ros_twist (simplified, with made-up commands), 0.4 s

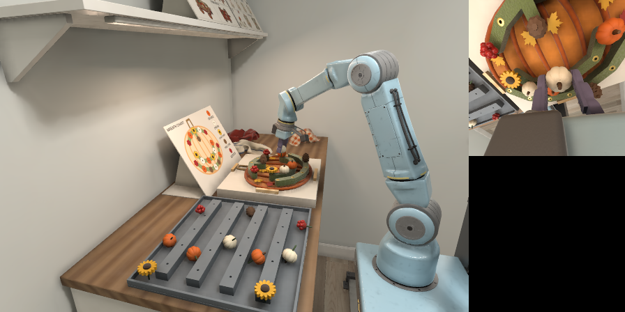R 472 -272 998, 20 -6 -98, -27 -96 1, 34. Base. Camera 291 802 1363, 30 -89 -34, -95 -31 -4

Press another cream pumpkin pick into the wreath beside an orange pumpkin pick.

twist: {linear: {x: -0.056, y: -0.155, z: -0.045}, angular: {x: 0.00, y: 0.00, z: -0.20}}
gripper: {position: 0.000}
cmd_vel: {linear: {x: 0.000, y: 0.000}, angular: {z: 0.000}}
